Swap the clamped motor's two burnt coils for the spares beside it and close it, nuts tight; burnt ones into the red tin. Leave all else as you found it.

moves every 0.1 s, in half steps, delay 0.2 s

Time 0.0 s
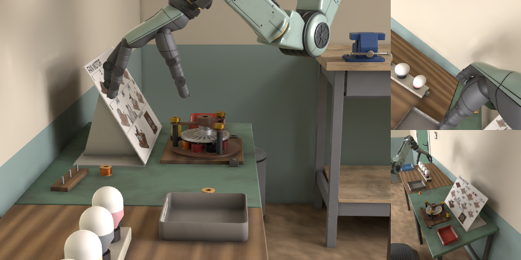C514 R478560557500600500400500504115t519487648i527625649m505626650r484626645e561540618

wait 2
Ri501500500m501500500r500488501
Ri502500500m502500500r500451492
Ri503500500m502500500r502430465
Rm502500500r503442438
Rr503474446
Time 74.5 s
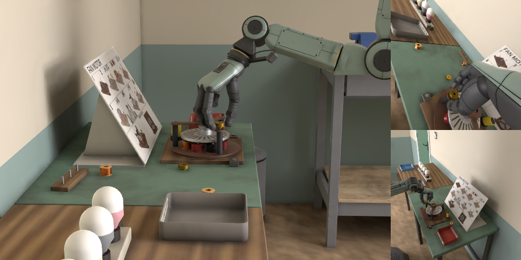C514 R516603670500600500411500454034t520530649i531582650m508583650r487549579e622561664

R500498500
hold
hold
hold
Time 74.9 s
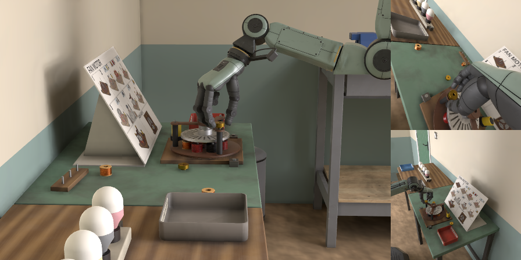C514 R516602670500600500411500454034t520530649i531582650m508583650r487549579e622561664

hold
R500502498
R502502498
hold
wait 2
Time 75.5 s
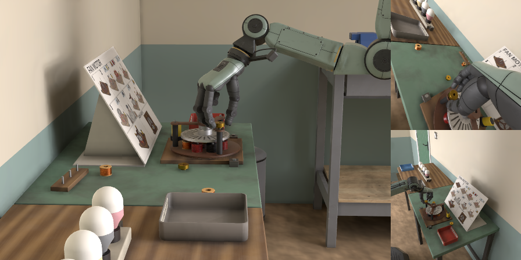C514 R516602670500600500411500454034t520530649i531582650m508583650r487549579e622561664

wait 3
Rt500504500i500496500m500496500
Rt500505500i500495500m500495500
Rt500505500i500495500m500495500
Rt500505500i500494500m500494500
Rt500504500i500494500m500494500
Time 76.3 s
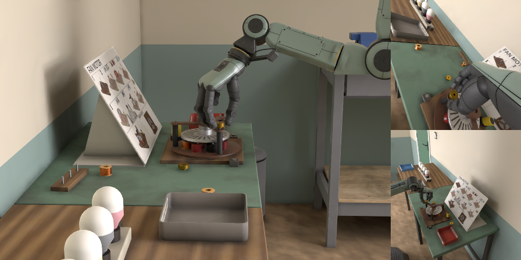C514 R517602669500600500411500454027t520533649i531579650m508580650r487549579e622561664

Rt500499500i500497500m500494500
Rt500504499i500497499m500498499
R500500500t501513496i499495498m500496497r500500498
Rt501520494i498492497m500493496r500500496
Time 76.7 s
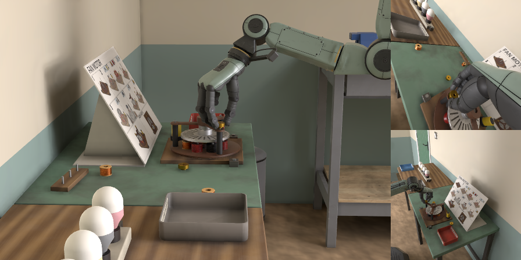C514 R517602669500600500411500454020t520535649i531574651m508574651r487549579e622561664

Rt502521494i498491497m500492496
Rt501519494r500500497
Rr500500497
R500498500500484500500r500500497
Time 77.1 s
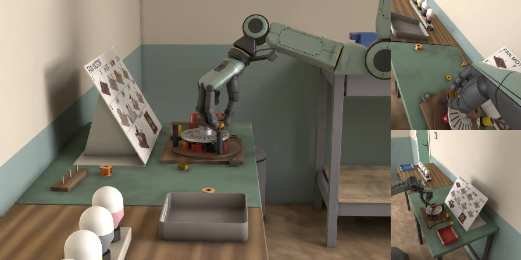C514 R517602669500600500411500454017t520537648i531574650m508574650r487549576e622561664

R500498500500458500500r500501497
R498498500500442500500r500501497
R498496500500440500500
R498492500500454500500r500501497
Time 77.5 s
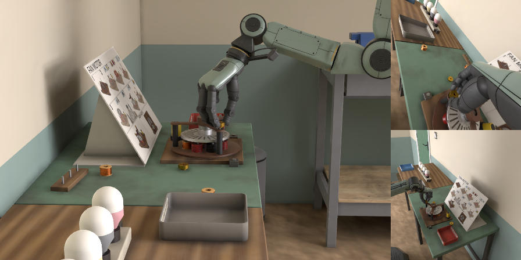C514 R517602669500600500419500441017t519538648i531574650m508574649r487549572e618560665

R500488500500472498500
R502482498500486498500
R501470494t502518495m500491497r500501499
R502470479
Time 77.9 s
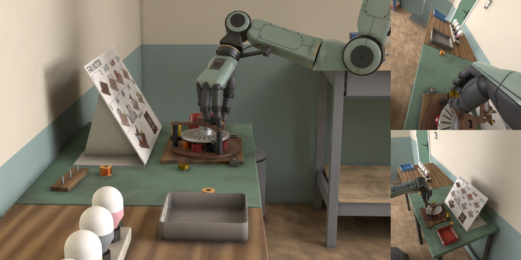C514 R517601669500600501445500417017t519538648i531574650m508574649r487550569e609559669

R500482455
R502494426
R502500399
R502514389
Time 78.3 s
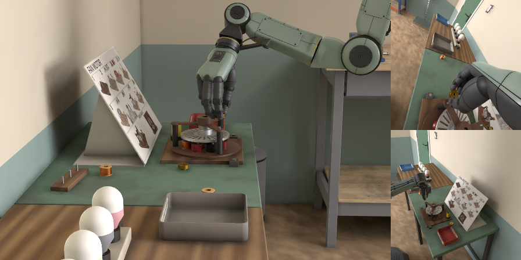C514 R517595664500600500446500416017t520538648i531574650m508574650r487551568e608559668

R503536393498498500500
R503566420
R503594456
R502600483
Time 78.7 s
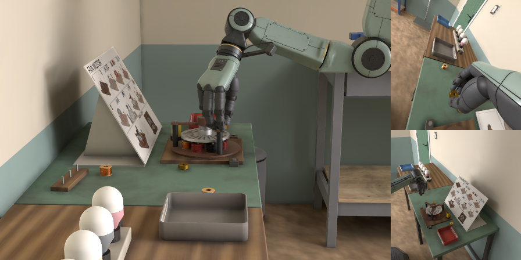C514 R517599641500600501447501415017t520538648i531574650m508574650r487551568e612560663

R501588496
R500566502
R500544502
R500524502
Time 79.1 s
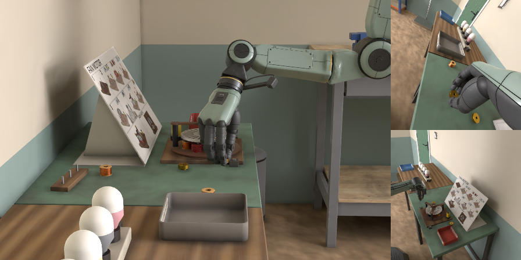C514 R518619635501600500447501415017t520538648i531574650m508574650r487551568e615560662

hold
hold
hold
R500500500
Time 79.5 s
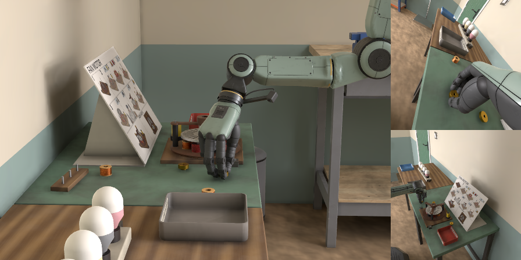C514 R518625635500600500447500415017t520538648i531574650m508574650r487551568e615560662

Rt502514496i499493498m499493497
Rt501505499i500498499m500498499
Rt500499500i500501500m500501500
hold
Rt500499500i499500500m500501500
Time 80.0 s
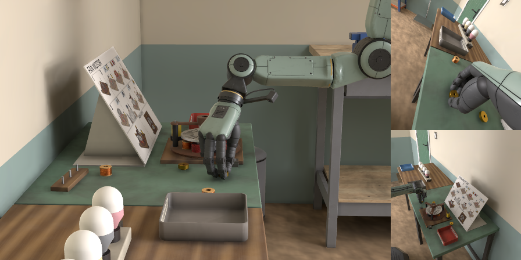C514 R518625635500600500447500415018t520537649i531574650m508574650r487551568e615560662

Ri500501500
Rt500497500i500503500m500503500
Rt500493500i500508500m500508500r500499503
Rt500491500i500510500m500511500r500498507
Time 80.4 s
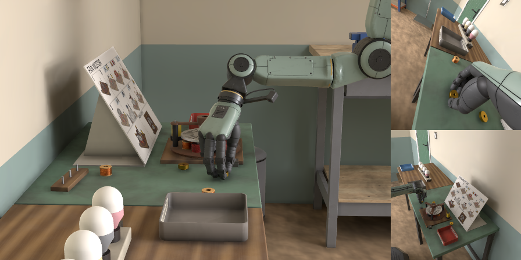C514 R518625635500600500447500415021t520535649i531576650m508576650r487551568e615560662

Rt500490500i500510500m500511500r500497508
Rt500490500i500510500m500510500r500499507
Ri500507500m500507500r500499505
Rr500500503
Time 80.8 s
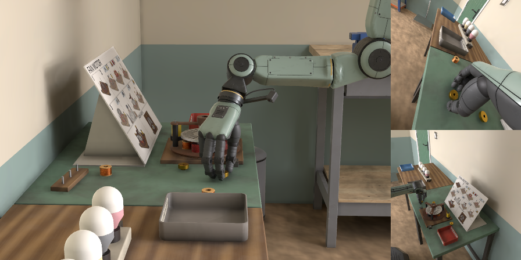C514 R518625635500600500447500415044t520525649i531588650m508588650r487549575e615560662

Rt500498500r500500502
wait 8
R500498500
R500488500
R500474500
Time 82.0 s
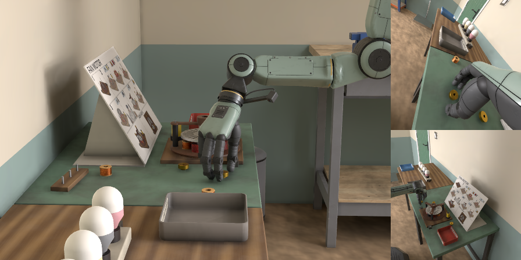C514 R518625635500600500447500415055t520519649i531593650m508594650r487549580e615560662

R500454500
R500434500
R499414504500504500500
R497402515500512500500
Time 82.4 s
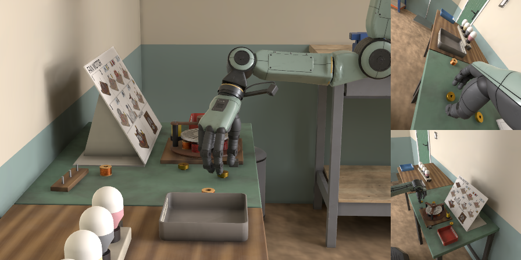C514 R518619635500600500447500415055t520519649i531593650m508594650r487549580e615560662

R491414545500534498500
R484436575500558498500
R481466598500576498500
R479488609500584500500
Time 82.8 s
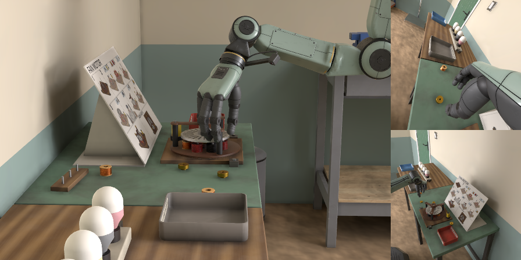C514 R517600640500600500437500423056t520519649i531593650m508594650r487549580e616560662

R478498613502588500500
R476500614502588500500
R478500607502582500500
R481502598504576501500
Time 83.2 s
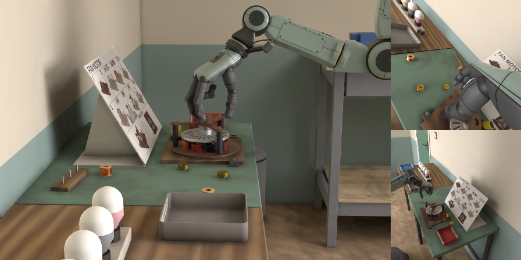C514 R512595663501600499403500474056t520519649i531593650m508594650r487549580e622561663

R483506580504562501500
R488510556502544502500
R493522532502524500500
R497532513504510499500
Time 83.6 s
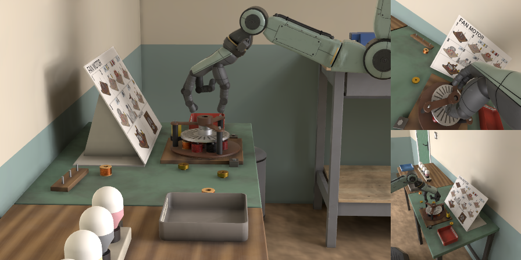C514 R508595684500600499404501529056t520519649i531593650m508594650r487549580e620560663

R498532502
R502526500
R502516500
hold
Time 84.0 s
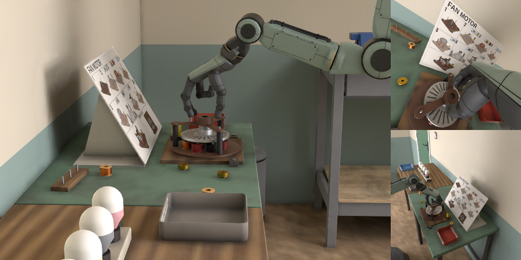C514 R507601688500600500409500540056t520519649i531593650m508594650r487549580e619560664

hold
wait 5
Rt500504500i500496500m500496500
Rt500506500i500494500m500494500
Rm500494500
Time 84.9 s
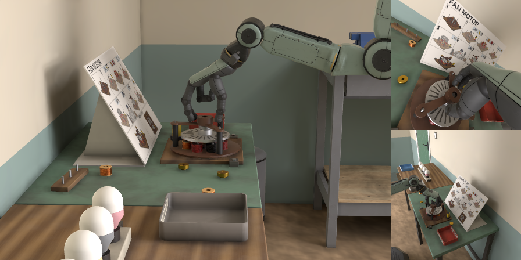C514 R507603688500600500408500540056t520519649i531593650m508594650r487549580e620560663

Rt500505500i500494500m500494500
Rt500504500i500494500m500494500
Rt500504500i500494500m500494500
Rt500504500i500494500m500494500
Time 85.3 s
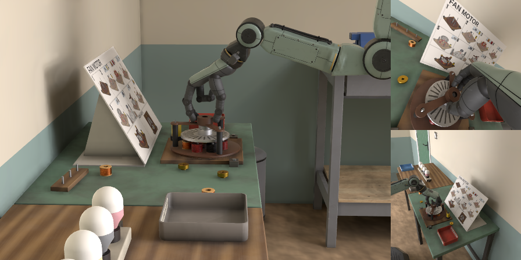C514 R507603688500600500408500540043t520525649i531587650m508587650r487549580e620560663

Rt500504499i499497499m500497499
Rt501514497i499493498m500494497r500500497
Rt502524494i498489497m500490496r500500496
Rt502526493i498487497m500488496
Rt502526493i498486497m499487496r500500497
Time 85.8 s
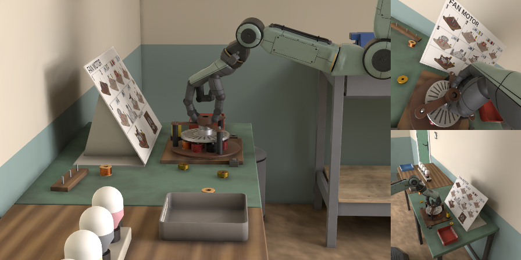C514 R507603688500600500408500540036t520527649i531582650m508582650r487549579e620560663

R500492500i498486496r500500497
R500484500r500500497
R500474500m500487495r500501497
R500464500r500501497
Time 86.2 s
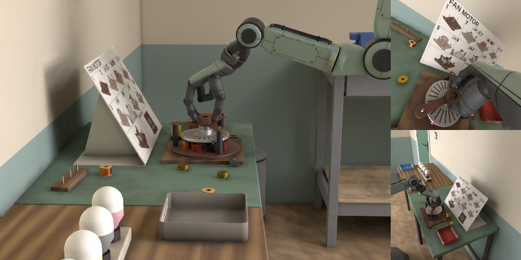C514 R507603688500600500408500540034t520529649i531582650m508582650r487549574e620560663

R499460496
R497466488r500501497
R496476472500502500500
R493488450500504500500
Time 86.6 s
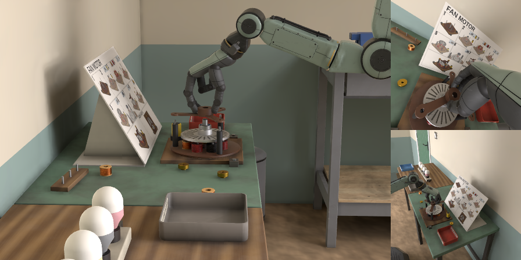C514 R507596688500600500408500540034t520528649i531581650m508581650r487550571e618560664

R489496421500504500500r500501499
R485500395500506500500
R484500381498506498500
R483498375498506498500
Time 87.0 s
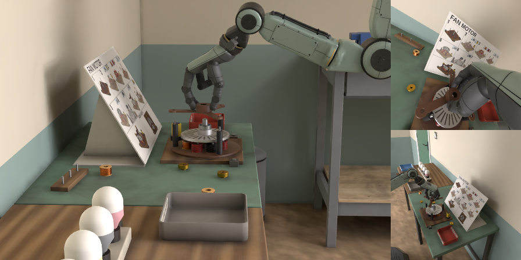C514 R506593677500600501409500542034t520528649i531581650m508581650r487551568e617560662

R485500383498508500500
R486498397500506500500
R490504418500504500500
R491514442498502500500
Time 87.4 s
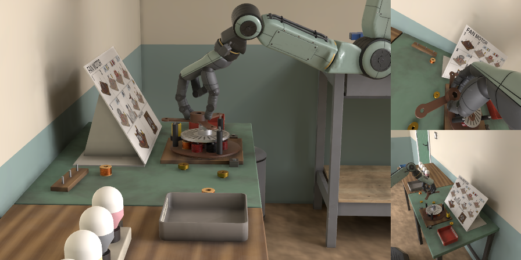C514 R502593650500600500412500548034t520528649i531581650m508581650r487551568e611559658

R495534466
R499556488
R500578500498502500500
R500592502
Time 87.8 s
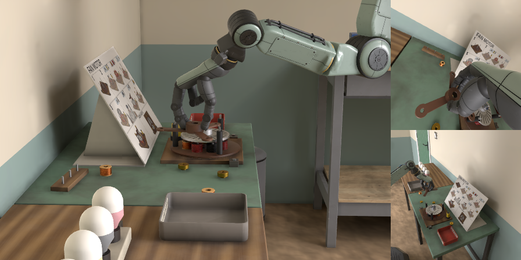C514 R500597636500600501413500550034t520528649i531581650m508581650r487551568e607558654

R502588502
R502570502
R500548502
R500532502
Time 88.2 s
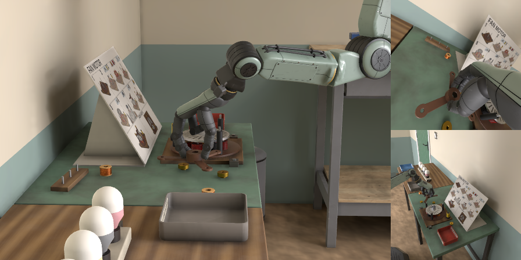C514 R500616635500600500414500550034t520528649i531581650m508581650r487551568e609559654

R500518502
hold
R500500500
hold
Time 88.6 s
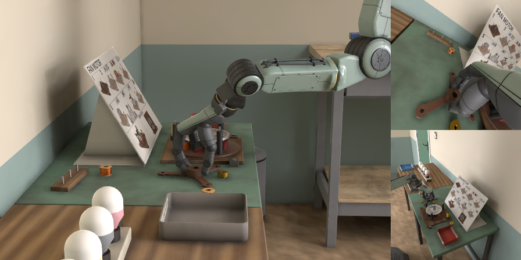C514 R500624636500600500414500550034t520528649i531581650m508581650r487551568e609559654

hold
Rt501513497i499493498m500494498
Rt500501500i500499500m500499500
Rt500499500i500501500m500501500
hold
Rt500500499i500501500m500501500
Ri500501500m500501500
Rt500496500i500505500m500505500r500500501
Rt500492501i500509500m500509500r500498505
Rr500497508
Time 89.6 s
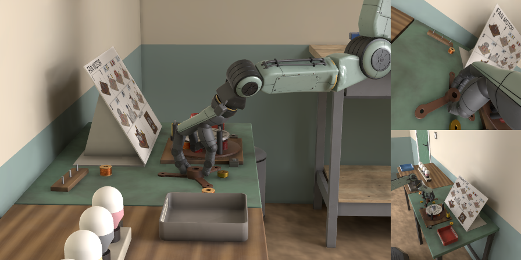C514 R500624636500600500414500550039t520525648i531583650m508583650r487551568e609559654

Rt500498500r500498508
Rr500499506
Rr500500504
hold
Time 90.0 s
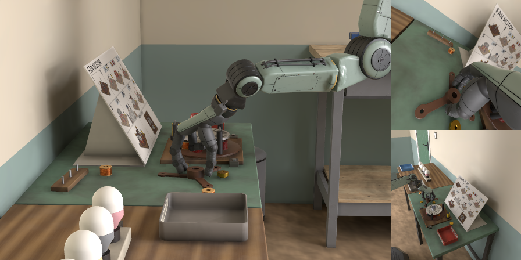C514 R500624636500600500414500550054t519518649i531592650m508592650r487548576e609559654

hold
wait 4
R500494500
R500482500
R500462500
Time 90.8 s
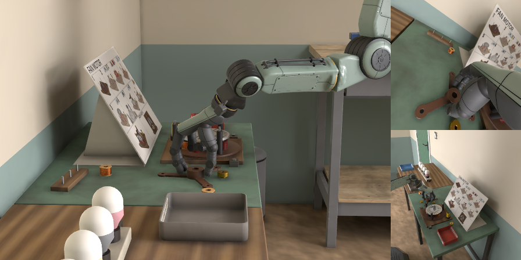C514 R500624636500600500414500550053t520520649i531592650m508592650r487548579e609559655

R500438500
R500416508
R502400520500498498500
R506410548500496498500
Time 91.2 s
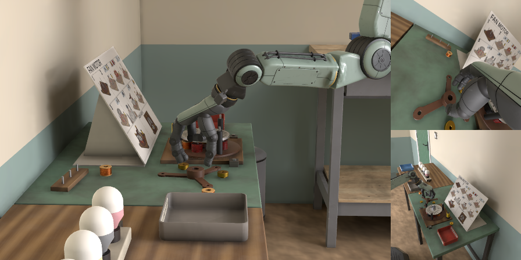C514 R500615636499600500414500550053t520520649i531592650m508592650r487548579e609559655

R512438583502494500500
R517468613502494500500
R518490627500492500500
R518500631500492500500
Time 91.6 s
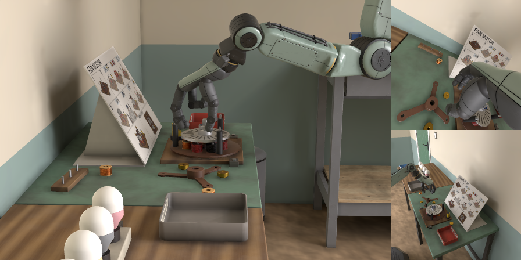C514 R501597646500600500412500548053t520520649i531592650m508592650r487548579e611559657

R517500625502494500500
R513502608502494500500
R510506584
R508520554502498500500
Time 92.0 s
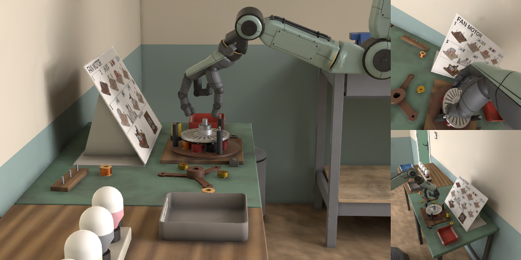C514 R505595675500600499409500543053t520520649i531592650m508592650r487548579e618560662

R504542526
R502554508
R502550500
R500540500
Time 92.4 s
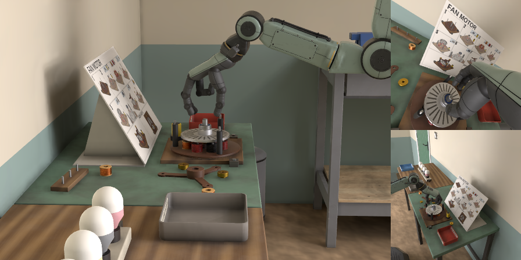C514 R507600688500600500408500540053t520520649i531592650m508592650r487548579e619560664

R500530500
R500520500
hold
hold
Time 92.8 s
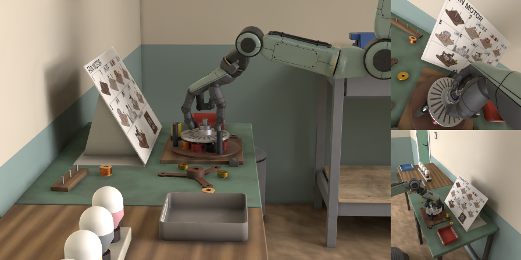C514 R507610688500600500408500540053t520520649i531592650m508592650r487548579e620561663

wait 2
Rt500502500i500498500m500497500
Rt500505500i500495500m500494500
Rt500505500i500494500
Rt500505500i500494500m500494500
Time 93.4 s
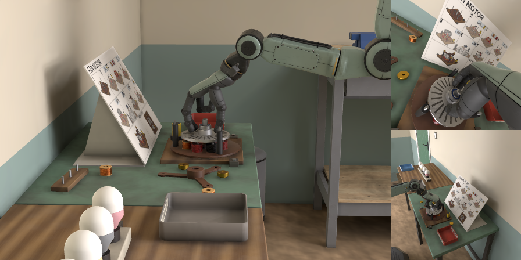C514 R507611688500600500409500540052t520520649i531592650m508592650r487548579e621561663

Rt500504500i500494500m500494500
Rt500504500i500494500m500494500
Rt500504500i500494500m500494500
Rt500505500i500494500m501499500
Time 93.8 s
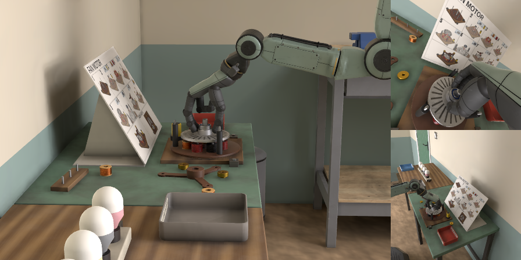C514 R507611688500600500409500540038t520526649i531584650m508584650r487548579e621561663

Rt500503499i499498499m500498499
Rt500510498i499495499m500494498r500500498
Rt501516496i499492498m500491497r500500496
Rt501513497i499493498m500493497
Rm500493497r500500496
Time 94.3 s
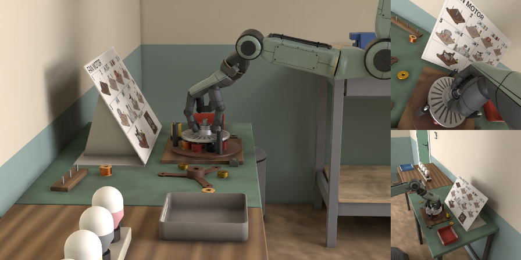C514 R507611688500600500409500540031t520529649i531580650m508580650r487548578e621561663

Rr500500497
R500496500t501513497r500500497
R500486500r500501497
R500470500t501514497i499492498m500492497r500501497
